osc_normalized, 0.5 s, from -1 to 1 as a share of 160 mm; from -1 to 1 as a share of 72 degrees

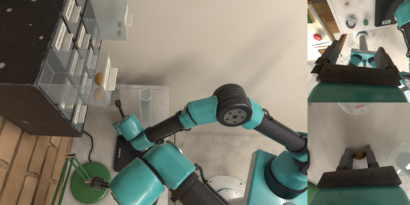R 814 -64 22, 42 -27 -86, -55 -84 0, 36. L 581 210 353, 0 0 -100, 0 -100 0, 94. Camera 536 239 975, 17 -43 -89, -92 -38 1

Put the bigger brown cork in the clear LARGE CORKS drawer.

[-0.110, 0.107, 0.442, 0.009, -0.006, 0.008, 0.45, 0.000, 0.000, 0.000, 0.000, 0.000, 0.000, -1.00]
